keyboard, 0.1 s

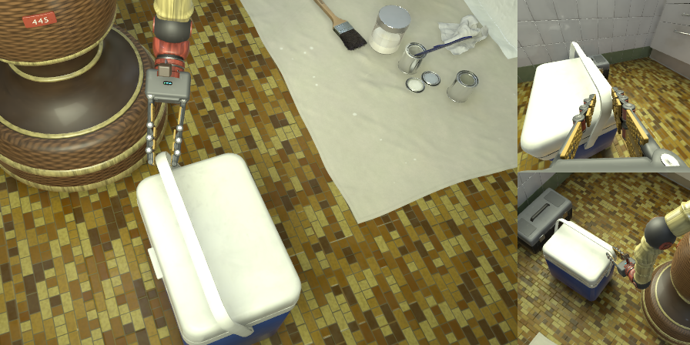R -117 933 575, -2 47 -88, -100 -4 0, 33. Camera 1340, 8 86 50, 100 -9 0

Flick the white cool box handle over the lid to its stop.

> a11 f6 s4 k1 e2 l4 x1
